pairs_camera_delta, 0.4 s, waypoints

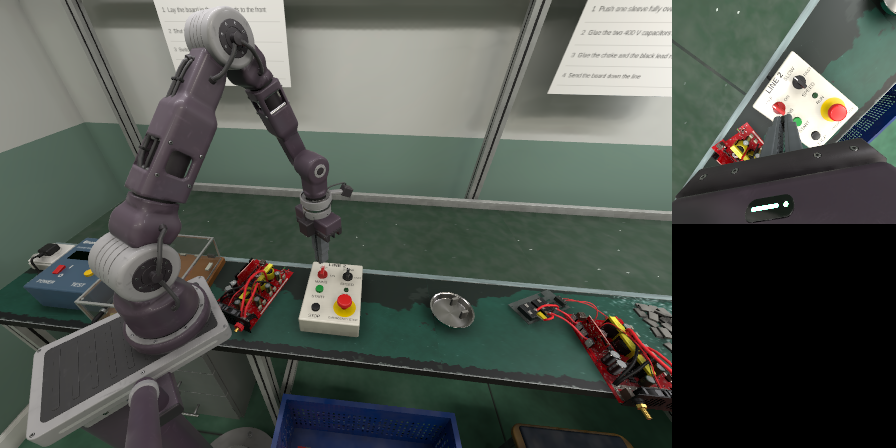R -38 83 710, 4 78 63, 69 43 -57, 6. Camera 1400, 0 -79 -61

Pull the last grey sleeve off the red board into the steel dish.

position x=+152 y=+25 z=-29 rotation rx=+1.4 ry=+14.8 rz=+8.1 grip=-6
